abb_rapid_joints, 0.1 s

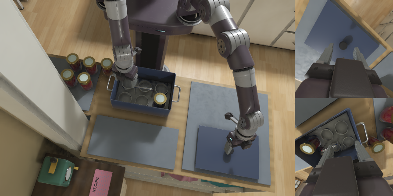R joints -23 19 30 97 1 33 37, 410 -41 152, 0 1 -100, -26 -97 -1, 71. L joints 27 63 14 44 0 43 0, 608 474 102, 24 13 -96, 46 -89 0, 65. Torso joints 833. Base. Camera 869 96 1080, -39 -3 -92, -18 98 4
T_ROB_R: MoveAbsJ [-22.6,19.3,30.2,96.7,0.6,33.2,37.1], vmax, fine, tool0;
T_ROB_R: g_MoveTo 71.1;
T_ROB_L: MoveAbsJ [27.5,63.3,13.6,44.3,-0.2,42.8,0.1], vmax, fine, tool0;
T_ROB_L: g_MoveTo 65.2;
Set_torso [832.6];
Set_base [0.0,0.0,0.0];

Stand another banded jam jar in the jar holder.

T_ROB_R: MoveAbsJ [-16.6,10.9,34.0,107.1,-0.3,28.0,37.8], vmax, fine, tool0;
T_ROB_L: MoveAbsJ [27.4,63.2,13.7,44.4,-0.3,42.6,0.2], vmax, fine, tool0;
Set_base [0.1,0.1,0.0];
